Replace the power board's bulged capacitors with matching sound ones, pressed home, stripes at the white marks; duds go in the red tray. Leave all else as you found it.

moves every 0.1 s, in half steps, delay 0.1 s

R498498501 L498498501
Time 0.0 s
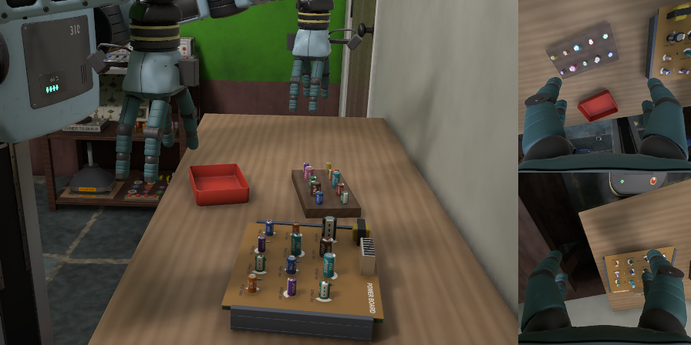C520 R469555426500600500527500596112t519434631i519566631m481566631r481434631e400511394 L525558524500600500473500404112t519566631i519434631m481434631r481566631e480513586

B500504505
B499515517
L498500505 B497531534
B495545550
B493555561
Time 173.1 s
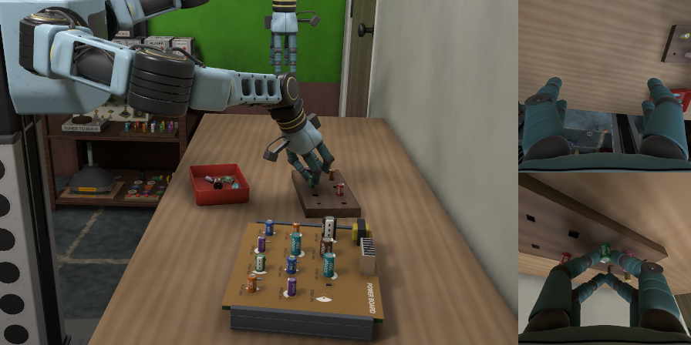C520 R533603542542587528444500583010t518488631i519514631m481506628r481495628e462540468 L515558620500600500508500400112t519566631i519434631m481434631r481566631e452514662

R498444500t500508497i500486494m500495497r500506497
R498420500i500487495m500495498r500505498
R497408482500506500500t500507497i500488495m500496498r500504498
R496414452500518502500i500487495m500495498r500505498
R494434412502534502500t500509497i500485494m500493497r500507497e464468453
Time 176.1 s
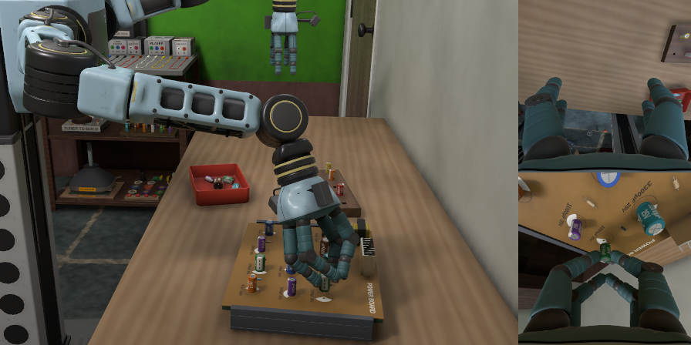C520 R526596423532586461583494555010t518488631i519514631m481507629r481495629e432535444 L515558620500600500508500400112t519566631i519434631m481434631r481566631e452514662

hold
hold
Rt500507497i500488495m500496498r500504498
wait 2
Ri500487495m500495498r500505498
Rt500508498m500494498
Rt500508497i500486494r500505497
hold
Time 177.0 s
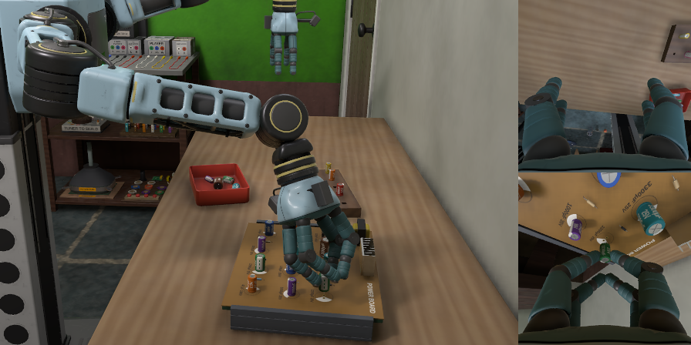C520 R526596423532586461583494555010t518488631i519514631m481507628r481495629e432535444 L515558620500600500508500400112t519566631i519434631m481434631r481566631e452514662

Ri500487495m500495498r500505498
hold
Rt500507497i500488495m500496498r500504498
Rt500507498m500497498r500504498
R499500504496502503500t500506498r500503498
R501502506493506507500
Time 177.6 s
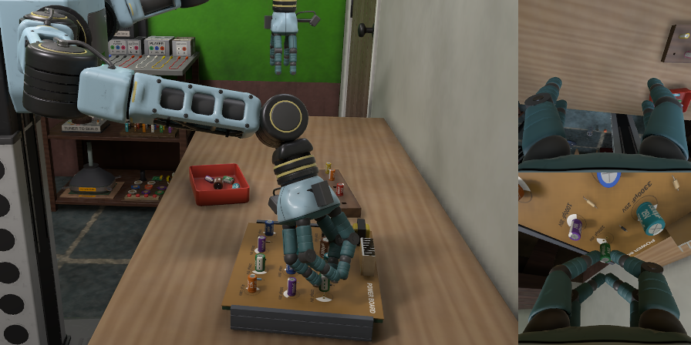C520 R526596423532586461583494555010t518488631i519514631m481507629r481494629e432535444 L515558620500600500508500400112t519566631i519434631m481434631r481566631e452514662

R501506508493508509500
R501506506495506507500
R499506504
R498506502t500508497m500496498r500505498
hold
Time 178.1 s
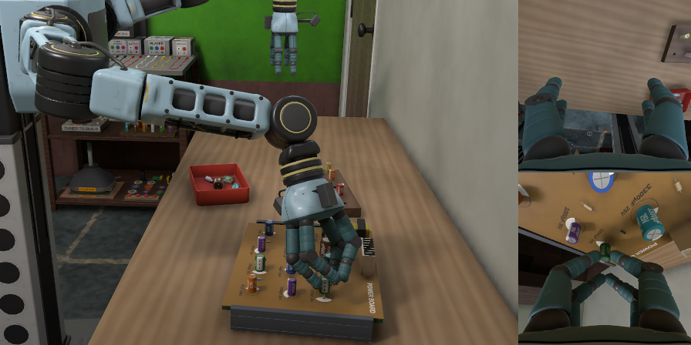C520 R526597424526586457586500552010t518487631i519514631m481507628r481494628e436535445 L516558620500600500508500400112t519566631i519434631m481434631r481566631e452514662

R498502500
hold
Rt500509496i500485494m500493497r500507497
Rt500511496i500482493m500490496r500509496
Rt500513494i500480490m500488494r500512494
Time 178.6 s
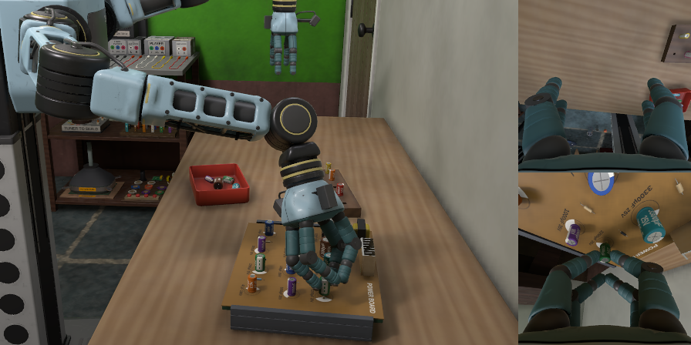C520 R526598424526586457585500552010t518488631i519514631m481507628r481495628e436535445 L515558620500600500508500400112t519566631i519434631m481434631r481566631e452514662

Rt500515493i500476487m500484491r500516491
Rt500516492i500474486m500483490r500517490
Rm500483491
hold
Rt501517493i500473486m500482490r500518490
Rt501517492i500473485r500518489
hold
Ri500474486r500517490
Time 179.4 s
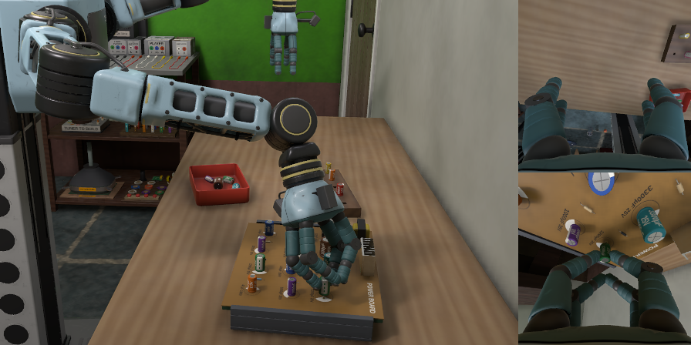C520 R526598424526586457585500552009t519488630i519513630m481506628r481496628e436536445 L515558620500600500508500400112t519566631i519434631m481434631r481566631e452514662

hold
Rt500516493m500483491
R498496500498502498500
hold
Rt500513494i500478489m500487493r500513493
R496498503t500508497i500486494m500494497r500506497
R496502503t500506498i500489496m500497499r500503499
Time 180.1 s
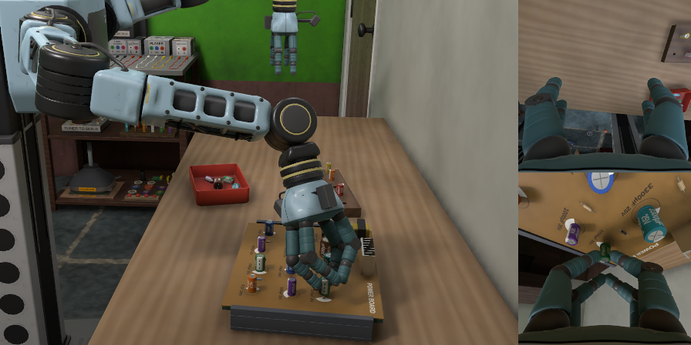C520 R526598423527586456586500551009t519488631i519513630m481506628r481496628e436536445 L515558620500600500508500400112t519566631i519434631m481434631r481566631e452514662

hold
R498502500t500508497i500488495m500496498r500504498
Rt500509497i500486494m500493497r500507497
Rt500511496i500484493m500491496r500509496
Rt500512495i500482491m500489494r500511494
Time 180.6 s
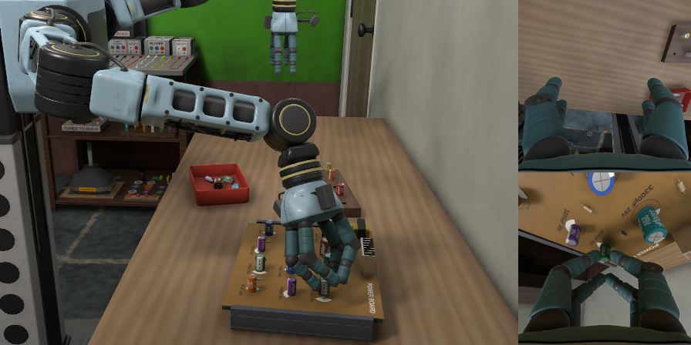C520 R526598424527586456586499551010t519488631i519513630m481507629r481495629e436536445 L515558620500600500508500400112t519566631i519434631m481434631r481566631e452514662

Rt500513494i500480490m500488493r500512493
Rt500514493i500478489m500486492r500514492
Rt500514494m500486493
Rt500515493i500476488m500484492r500515491
Rt500517492i500474486m500482490r500517489
hold
Rr500517490
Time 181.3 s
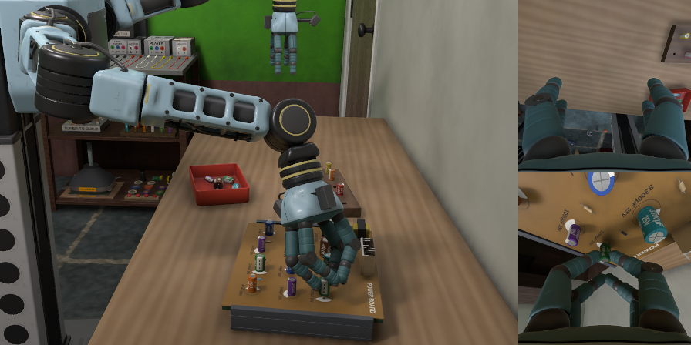C520 R526598424527586456586500551009t519488630i519513630m481506628r481496628e436536445 L515558620500600500508500400112t519566631i519434631m481434631r481566631e452514662

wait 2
R498504500
R500508500
R500510500
R500514500
R500516498
R501518496
R501518496i501473486m500481489r500518489
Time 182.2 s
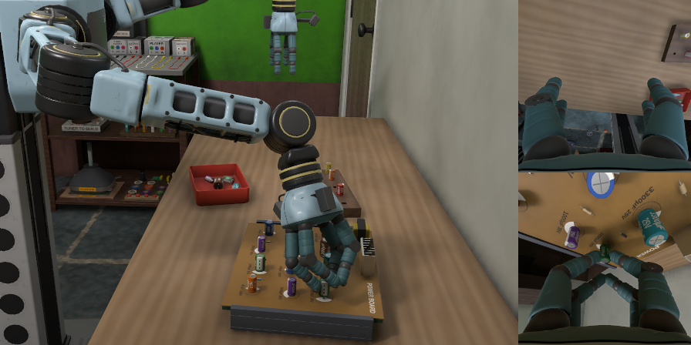C520 R526599424527586456586499551008t518488630i519513630m481506628r481496628e436536446 L515558620500600500508500400112t519566631i519434631m481434631r481566631e452514662

R500520498
R500520498
R499522496t500518492i501472485m500480488r500519488
R499522496t500519491
Rr500520488
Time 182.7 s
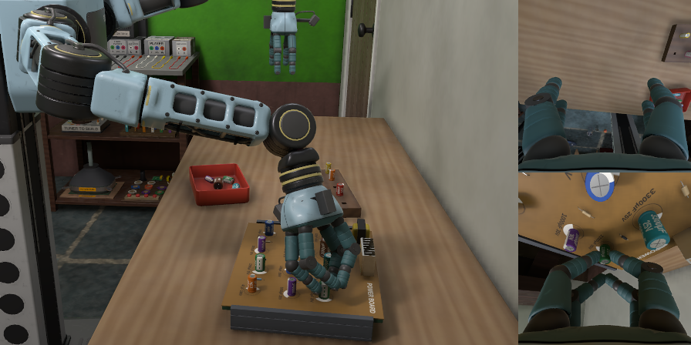C520 R526600424527586456586499551008t518489630i519513630m481506628r481496628e437536446 L515558621500600500508500400112t519566631i519434631m481434631r481566631e452514661

hold
R501522496m500479487r500520487
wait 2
R500508500
R498496502t501520490i500471484r500521487
R498494502
R496492503
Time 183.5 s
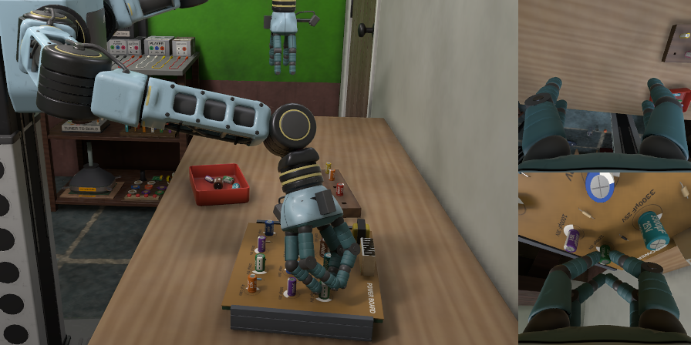C520 R526600424527586456586499551008t517489630i519513630m481506628r481496628e437536446 L515558621500600500508500400112t519566631i519434631m481434631r481566631e452514661

hold
hold
Rt500517492i500474486m500482489r500517489
Rt500518491i500472484m500480488r500519488
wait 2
R498496502t500510496i500485494m500490495r500510495
Rt500500501i500501500m500501500r500499500
Rt500498500i500502500m500502500r500498500
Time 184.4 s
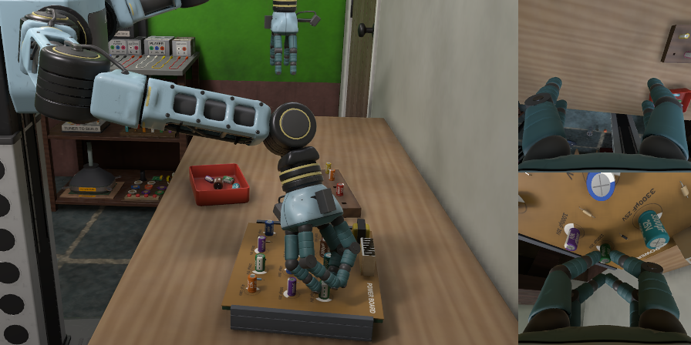C520 R526600424527586456586500551009t518489630i519514630m481506628r481496628e436536445 L516558620500600500508500400112t519566631i519434631m481434631r481566631e452514662

Rt500496500i500504500m500504500r500496500
Rt500494500i500505500m500507501r500492501
Rt500494500i500505500m500508502r500490502
Rt500496500i500502500m500508502r500491502
Rr500493502
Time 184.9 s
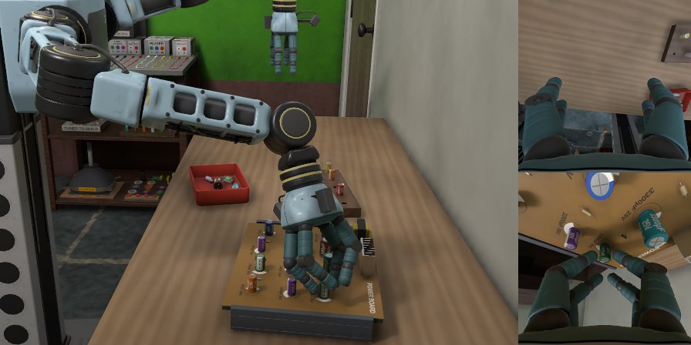C520 R526599424527586456586500551021t518482631i519519631m481513629r481488629e436536445 L515558620500600500508500400112t519566631i519434631m481434631r481566631e452514662

R496488503m500504501
R496466503r500497501
R498444511502488502500
R498432525505470505500
R497440545510444511500t500502500i500496499m500497499r500504499
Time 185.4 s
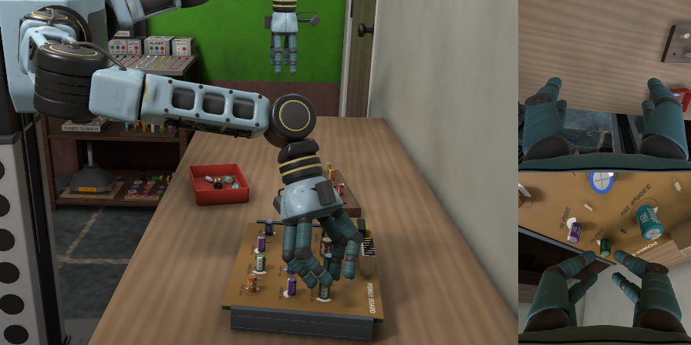C520 R526595424527586456585500552023t518480631i519520631m481519631r481481631e435535445 L516558620500600500508500400112t519566631i519434631m481434631r481566631e452514662

R496458565514420514500t500508498i500488496m500488496r500513496
R496478580515404520500t500503499i500494498m500494498r500506498
R496488588514396522500t500509497i500486495m500486495r500513495
R494494592510392525500t500496501i500506502m500506502r500493502
R495496596508392527500i500507503e526492510 Le501500496
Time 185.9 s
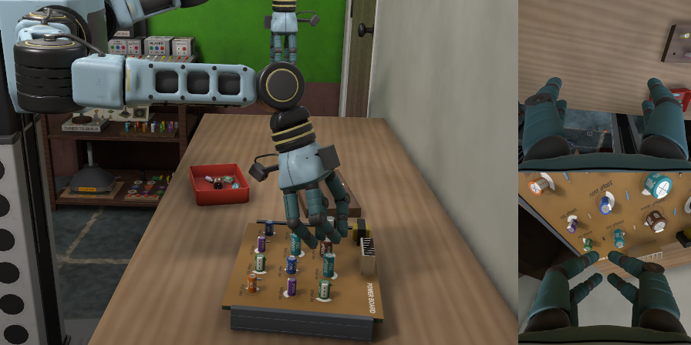C520 R525587437534592481546501589009t518486629i519511628m481511628r481490628e430533443 L515558620500600500508500400112t519566631i519434631m481434631r481566631e452514662

R493500598504392528500
R491500599500392528500
R487504597494392527500
R483508598490392526500
R481512596488394524500
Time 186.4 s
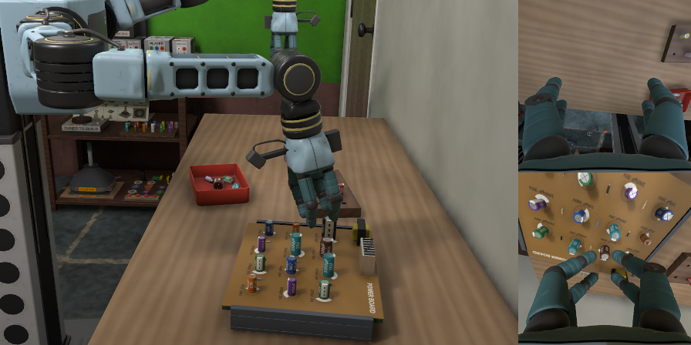C520 R524588458519598505470501595020t518482631i519518631m481517630r481482631e437532446 L515558620500600500508500400112t519566631i519434631m481434631r481566631e452513661

R479512597485396521500
R481516584484408517500
R482520566486428512500
R486520541491454507500
R491512520
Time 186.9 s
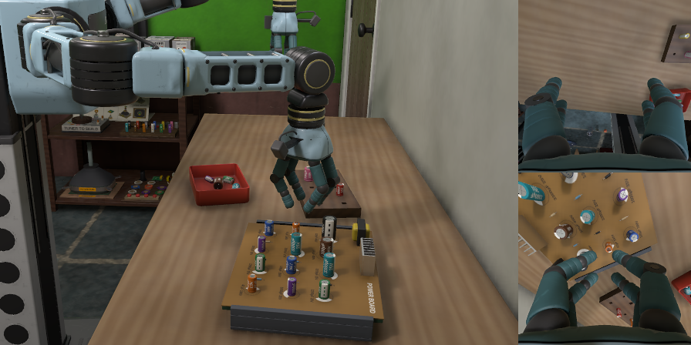C520 R520590475502600503418500557020t518482631i519518631m481517631r481482631e446533451 L516558620500600500508500400112t519566631i519434631m481434631r481566631e452513661

hold
R498500502
hold
hold
hold
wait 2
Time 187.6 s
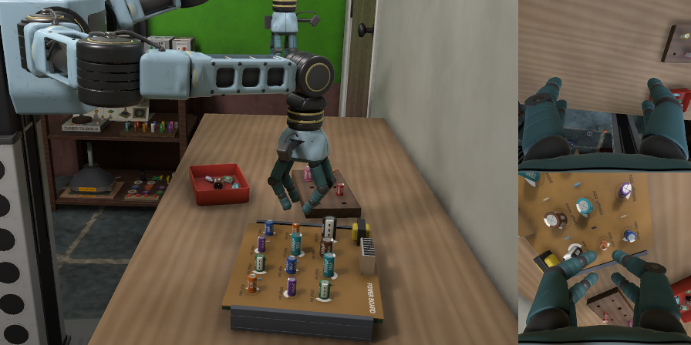C520 R519593478500600500410500544020t518482631i519518631m481517631r481482631e447533452 L515558620500600500508500400112t519566631i519434631m481434631r481566631e452513662

hold
R498518498
R497538496
R497552496
R498548498
R498532500
hold
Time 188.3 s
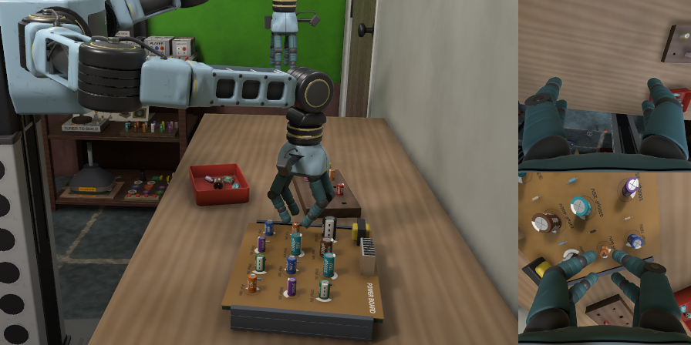C520 R519600478499600500410499544020t518482631i519518631m481517631r481482631e448535452 L515558620500600500508500400112t519566631i519434631m481434631r481566631e452513662

hold
Rt500504500i500495500m500496500r500504500
hold
Ri500495500r500505500
Rt500504500i500495500m500496500r500505500
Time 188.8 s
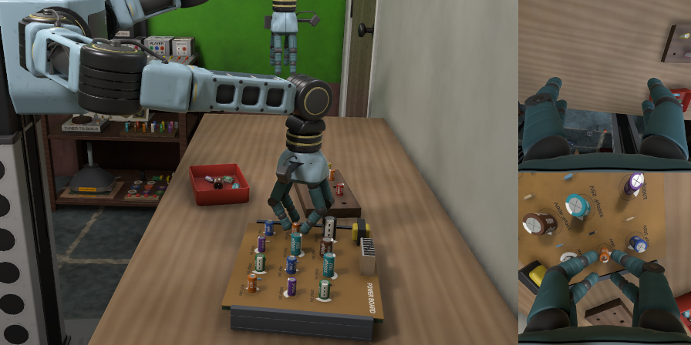C520 R519602478500600500410500544015t518484631i519515631m481515631r481484631e448536452 L515558620500600500508500400112t519566631i519434631m481434631r481566631e452513662

Ri500495500m500496500r500504500
Rt500504501i500499500r500504501
Rt500499500m500496500r500505500
Ri500500499m500496500r500505500
Rr500506499
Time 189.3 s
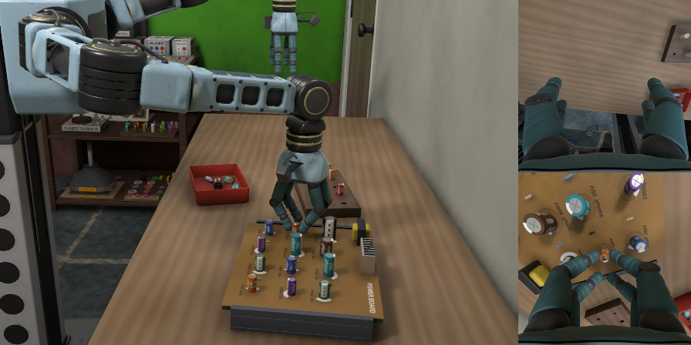C520 R519602478500600500410500544010t518487632i519513632m481510631r481490631e448536452 L515558620500600500508500400112t519566631i519434631m481434631r481566631e452513662

Rm500496501r500504500
Rm500496500
Rt500508497i500487495m500489495r500512494
Rt500524488i500465478m500468476r500533475
Rt501535475i500452455m500455453r500545451
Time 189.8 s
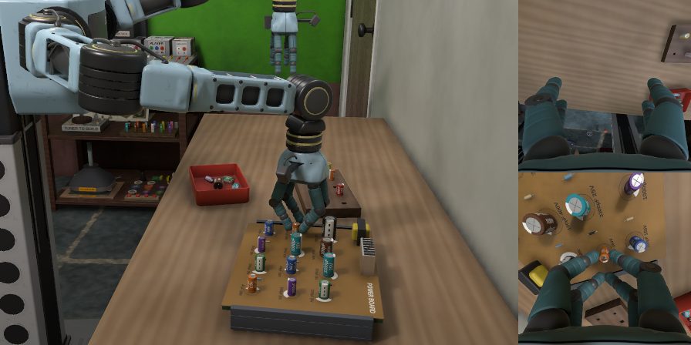C520 R519602478500600500410500544008t518487630i519512631m481506631r481495631e448536452 L515558620500600500508500400112t519566631i519434631m481434631r481566631e452513662

Rt501536471i500451447m500454446r500546444
Rt500536472r500546444
Rt499534474r500546445
hold
Rt500534474
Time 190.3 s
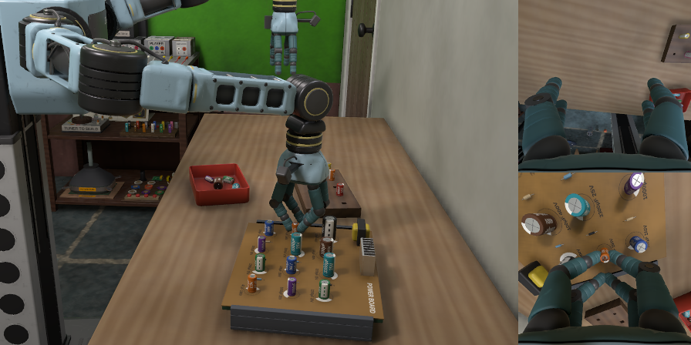C520 R519602478500600500410499544005t518490629i519511631m481505630r481496630e448536452 L515558620500600500508500400112t519566631i519434631m481434631r481566631e452513662

hold
hold
R498486500498498498500
R498474500e504488501
R498452500e502480500
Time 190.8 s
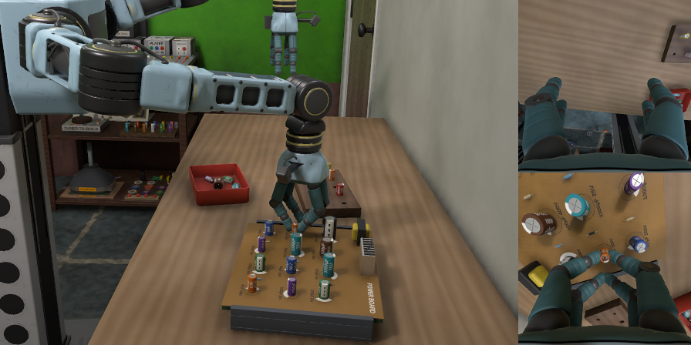C520 R519602478500600500410500544005t519490629i519511631m481505630r481496630e447536452 L516558620500600500508500400112t519566631i519434631m481434631r481566631e452513662

R497430505
R486418516502494500500
R475416536508486497500
R454432570517472495500i500451446
R435454599525458492500
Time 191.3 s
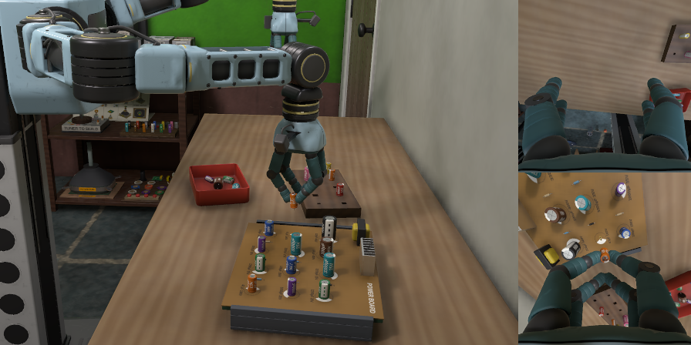C520 R517588481502600502408501540004t519490629i519511631m481505630r481496630e446531451 L516558620500600500508500400112t519566631i519434631m481434631r481566631e452513662

R418474622531450493500
R413482629536446494500
R414488631536444498500
R416492631538444500500
R416498631539444502500
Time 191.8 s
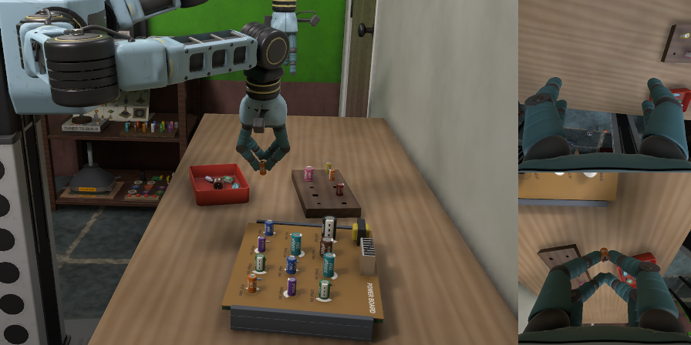C520 R501582506502597524400500505004t519490629i519511631m481505630r481496630e439532447 L515558620500600500508500400112t519566631i519434631m481434631r481566631e452514661

R416500631537444506500e518506509
R415504629538444508500e531508519 Le504504497
R419508626536446510500
R429524613532452511500
R444538592526460510500
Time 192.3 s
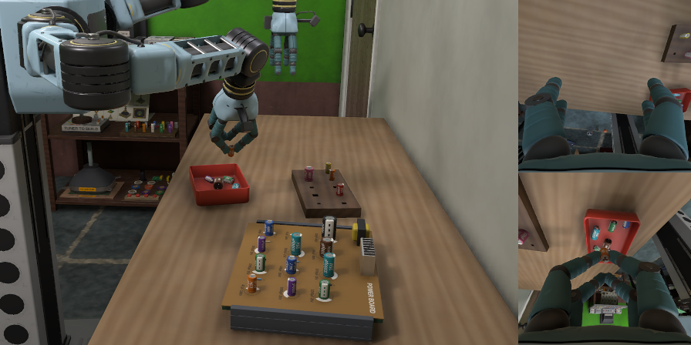C520 R484583533484588545406500466004t519490629i519511631m481505630r481496630e443533449 L515558620500600500508500400112t519566631i519434631m481434631r481566631e452514662

R463550559517474507500
R478554530
R489540510t500534475i500451445
hold
hold
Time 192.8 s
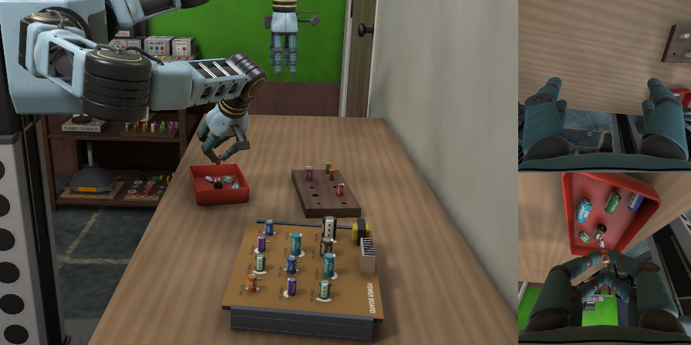C520 R478592543473582550412500452004t519490629i519511631m481505630r481496630e449538454 L515558620500600500508500400112t519566631i519434631m481434631r481566631e452514662

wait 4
R500500500
hold
hold
hold
R496518501
R496536501
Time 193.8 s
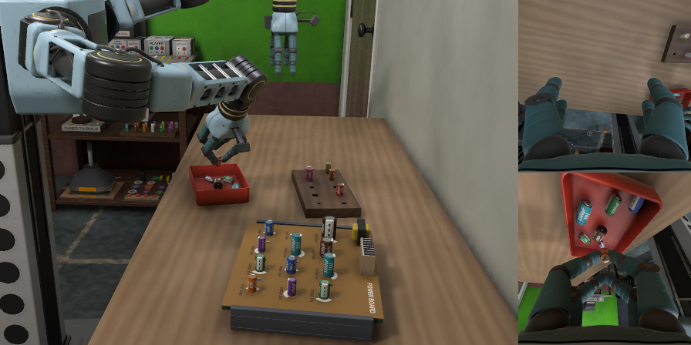C520 R478592543473582550412500453004t518490629i519511631m481505630r481496630e449539454 L515558620500600500508500400112t519566631i519434631m481434631r481566631e452514662

R496556501t500533476i501451444
R496564501
R496556499
R496542501t500527483i501457461m500460463r500540461
R498524500t500510496i500482491m500483491r500517491
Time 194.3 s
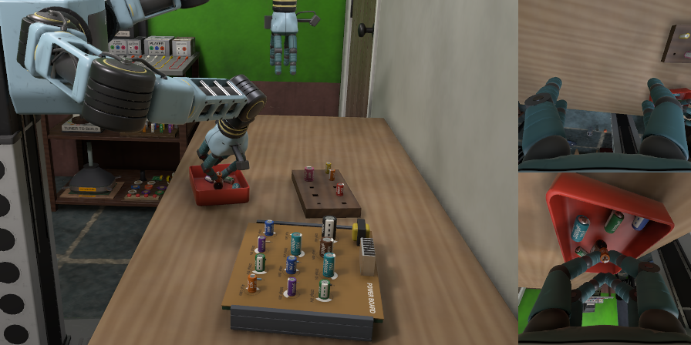C520 R478603543473582550412500452004t518490629i519510630m481505630r481496630e449542454 L515558620500600500508500400112t519566631i519434631m481434631r481566631e452514662

R498510500t500499500i500501500m500501500r500499500
Rt500497500i500503500m500503500r500497500
Rt500495500i500505500m500505500r500495500
Rt500493501i500505500m500509500r500489500
Rt500492501m500509500
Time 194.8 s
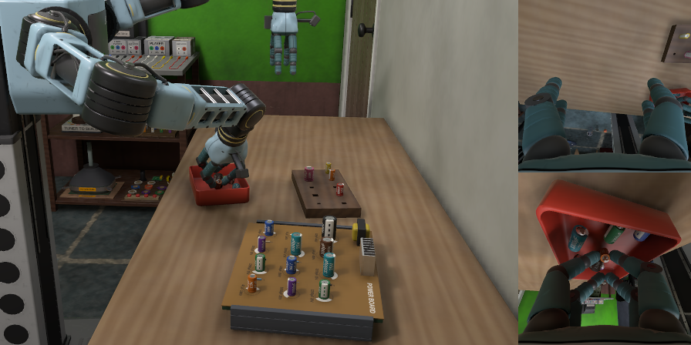C520 R478606543473582550412500453011t518487629i519514631m481508631r481493631e449543455 L515558620500600500508500400112t519566631i519434631m481434631r481566631e452514662

Rt500498501r500492500
Rt500501501i500501500
Rt500502501r500498500
Rm500501501
hold
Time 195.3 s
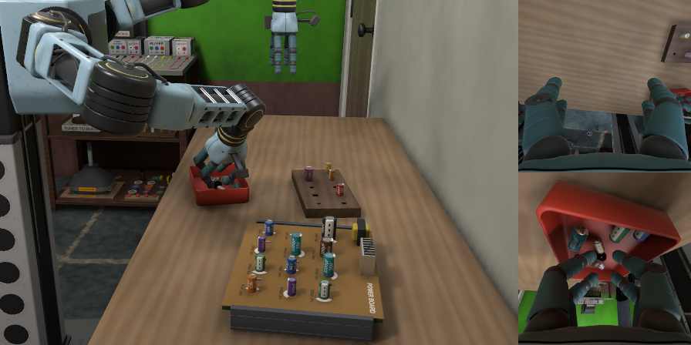C520 R478606543473582550412500453020t518482631i519518631m481517631r481483631e449543455 L515558620500600500508500400112t519566631i519434631m481434631r481566631e452514662

hold
R498474500
R504448501500504500500
R530430507496524499500e504470497
R563430514493548497500e511470504
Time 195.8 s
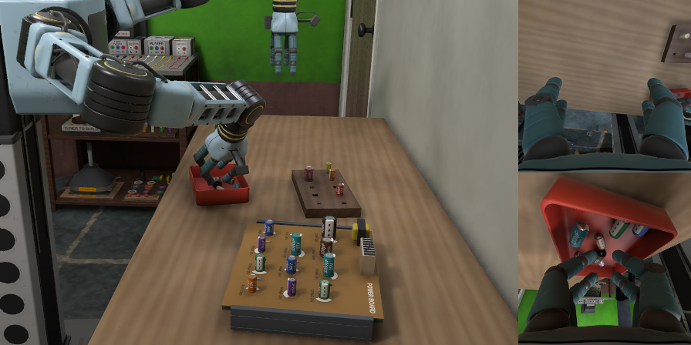C520 R478603543473582550412500453020t518482631i519518631m481518631r481482631e449542454 L515558620500600500508500400112t519566631i519434631m481434631r481566631e452514662

R603448524488580498500e525468516
R632466530486602498500
R651482531484616499500
R659492529482620501500
R663498529482622503500
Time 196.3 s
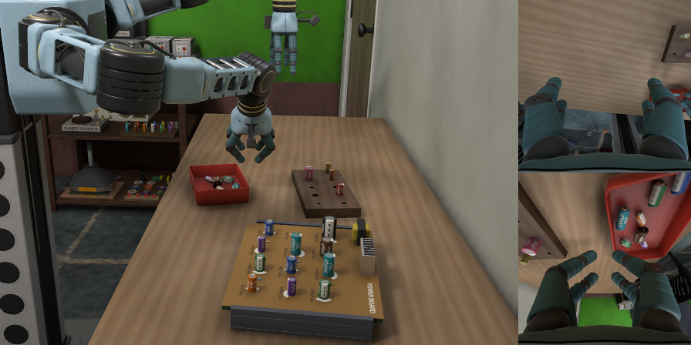C520 R496593547497586551400499497020t518482631i519518631m481518632r481482631e454536458 L515558620500600500508500400112t519566631i519434631m481434631r481566631e452514661

R662504527483622507500
R660508525485622506500
R651512521487616508500
R622518515491596506500
R587522511495570505500
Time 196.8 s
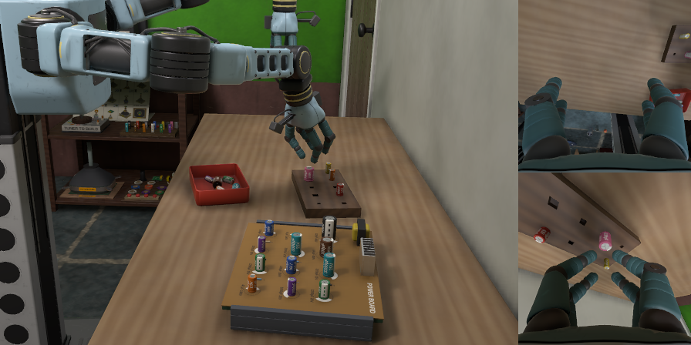C520 R531594552528592527433499574020t518482631i519518631m481518632r481482631e469534480 L515558620500600500508500400112t519566631i519434631m481434631r481566631e452514662

R547518505496540503500
hold
hold
R498502498500502498500
hold
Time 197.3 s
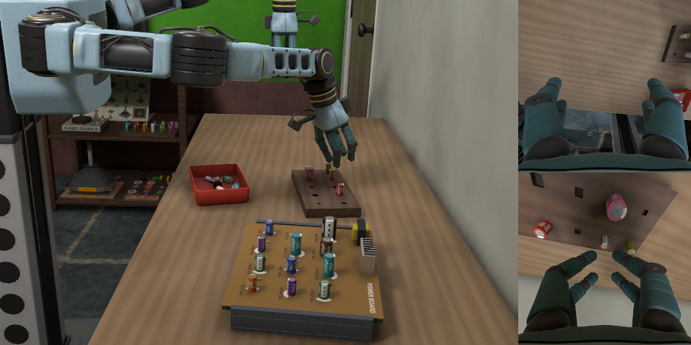C520 R546597553531594511467500594020t518482631i519518631m481518632r481482631e474535494 L515558620500600500508500400112t519566631i519434631m481434631r481566631e452514662

hold
hold
R498498498
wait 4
R498498498
hold
hold
R498512498
R498524498
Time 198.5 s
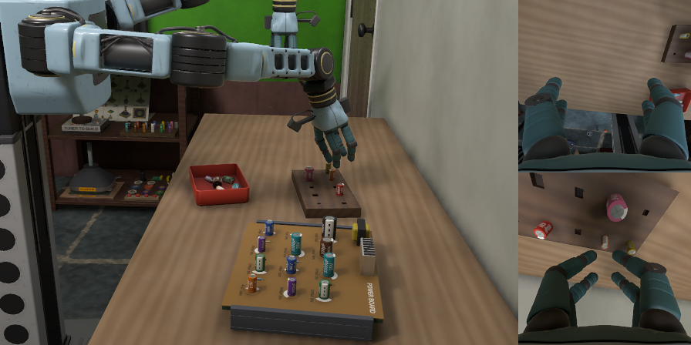C520 R546597553532594511468500595020t518482631i519518631m481518632r481482631e474535494 L515558620500600500508500400112t519566631i519434631m481434631r481566631e452514662

R498534498
R498530500
R496520501
R496510501
hold
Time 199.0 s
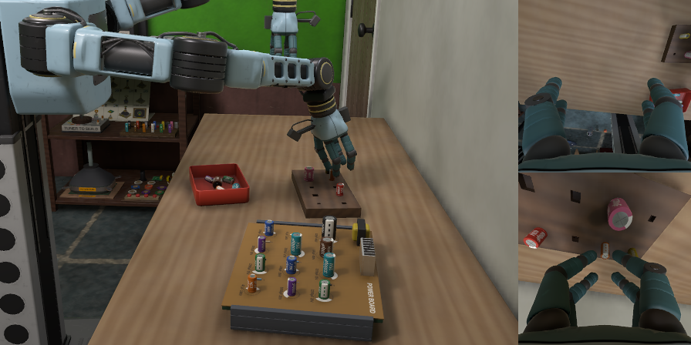C520 R546603553532594511468500595020t518482631i519518631m481518632r481482631e474538494 L515558620500600500508500400112t519566631i519434631m481434631r481566631e452514662

Rt500505500i500495500m500494500r500505500
hold
Rt500505500i500495500m500494500
Rt500505500i500495500m500496500r500505500
Rt500507497i500490496m500489495r500510496
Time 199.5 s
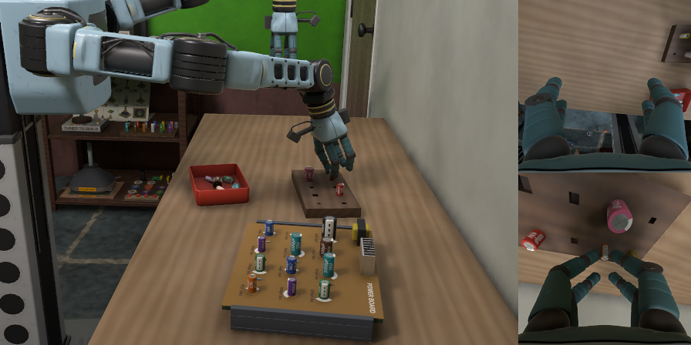C520 R546603553532594511468500595011t518487631i519514631m481513632r481486631e474538494 L515558620500600500508500400112t519566631i519434631m481434631r481566631e452514662

Rt500518491i500472485m500473484r500526486
Rt500526483i500461471m500463471r500536473
Rt500522487i500465476m500472479r500528480
Ri500465477m500473481r500527481
Rt500522488i500464476m500472480r500528481
